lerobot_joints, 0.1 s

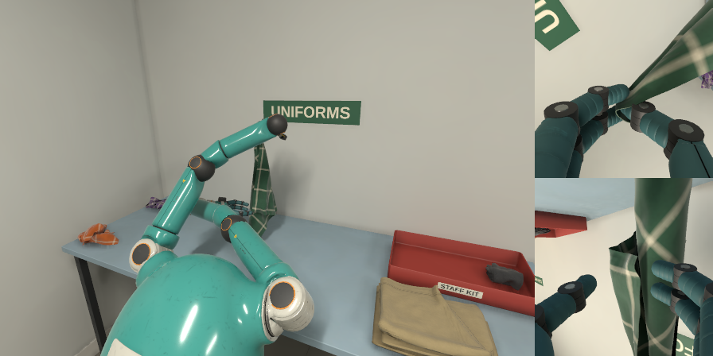R joints 154 -19 -105 28 65 -112 13, 551 160 204, 71 -66 -25, 68 74 1, 50, tips 0 -34 146, 12 33 147, -12 33 147. L joints 170 31 -93 50 -129 108 -145, 630 128 534, 69 68 -25, -54 27 -80, 0, tips 0 4 146, 12 -3 146, -12 -5 148. Torso joints 303. Base. Camera -437 -462 735, 84 44 -32, 46 -89 -3
{"right_j1.pos": 153.6, "right_j2.pos": -18.8, "right_j3.pos": -105.4, "right_j4.pos": 27.8, "right_j5.pos": 65.2, "right_j6.pos": -112.2, "right_j7.pos": 13.4, "right_grip.pos": 40, "right_thumb_x.pos": 0.0, "right_thumb_y.pos": -33.9, "right_thumb_z.pos": 145.7, "right_index_x.pos": 11.5, "right_index_y.pos": 33.1, "right_index_z.pos": 147.0, "right_middle_x.pos": -11.5, "right_middle_y.pos": 32.9, "right_middle_z.pos": 146.9, "left_j1.pos": 169.8, "left_j2.pos": 31.4, "left_j3.pos": -92.7, "left_j4.pos": 49.8, "left_j5.pos": -128.7, "left_j6.pos": 108.1, "left_j7.pos": -145.2, "left_grip.pos": 0, "left_thumb_x.pos": 0.0, "left_thumb_y.pos": 3.9, "left_thumb_z.pos": 145.7, "left_index_x.pos": 11.5, "left_index_y.pos": -3.5, "left_index_z.pos": 146.1, "left_middle_x.pos": -11.5, "left_middle_y.pos": -4.9, "left_middle_z.pos": 147.8, "t1.pos": 303.4, "forward.pos": 0.0, "left.pos": 0.0, "turn_left.pos": 0.0}

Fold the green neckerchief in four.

{"right_j1.pos": 153.5, "right_j2.pos": -15.5, "right_j3.pos": -104.8, "right_j4.pos": 32.2, "right_j5.pos": 65.3, "right_j6.pos": -112.3, "right_j7.pos": 15.1, "right_grip.pos": 40, "right_thumb_x.pos": 0.0, "right_thumb_y.pos": -34.4, "right_thumb_z.pos": 145.9, "right_index_x.pos": 11.5, "right_index_y.pos": 32.9, "right_index_z.pos": 147.2, "right_middle_x.pos": -11.5, "right_middle_y.pos": 32.2, "right_middle_z.pos": 146.4, "left_j1.pos": 169.8, "left_j2.pos": 31.3, "left_j3.pos": -92.7, "left_j4.pos": 49.8, "left_j5.pos": -128.7, "left_j6.pos": 108.1, "left_j7.pos": -145.3, "left_grip.pos": 0, "left_thumb_x.pos": 0.0, "left_thumb_y.pos": -12.1, "left_thumb_z.pos": 137.1, "left_index_x.pos": 11.5, "left_index_y.pos": 7.6, "left_index_z.pos": 140.8, "left_middle_x.pos": -11.5, "left_middle_y.pos": 11.1, "left_middle_z.pos": 140.3, "t1.pos": 303.5, "forward.pos": 0.1, "left.pos": 0.1, "turn_left.pos": 0.0}
